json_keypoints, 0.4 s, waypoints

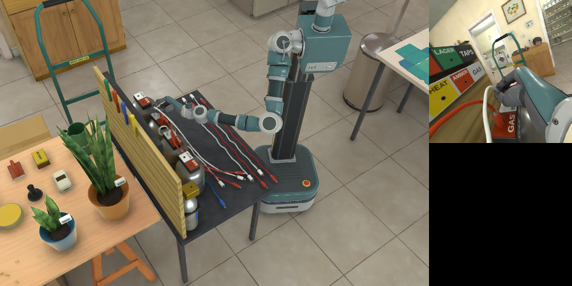R 133 -734 941, 17 -93 -32, -90 -28 33, 0, tips 18 43 124, 24 52 125, 7 56 125, -10 42 56, -22 42 51. Base. Camera 1501 -564 2334, -64 5 -77, 7 100 1
{"arm": {"points": [113.1, -622.0, 979.0, 142.1, -731.2, 937.5, 124.1, -736.7, 944.1], "thumb": [18.3, 42.8, 123.8], "index": [23.6, 52.4, 125.3], "middle": [7.2, 55.8, 125.1], "ring": [-9.8, 42.1, 56.1], "little": [-22.1, 42.3, 50.9]}, "base": [0.0, 0.0, 0.000]}

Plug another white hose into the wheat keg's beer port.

{"arm": {"points": [112.0, -621.4, 978.7, 151.8, -727.3, 933.0, 112.2, -739.4, 947.6], "thumb": [15.3, 23.0, 124.8], "index": [24.8, 69.8, 125.3], "middle": [6.0, 69.4, 125.0], "ring": [-9.5, 40.4, 64.0], "little": [-21.1, 39.1, 58.2]}, "base": [-0.1, 0.0, 0.000]}
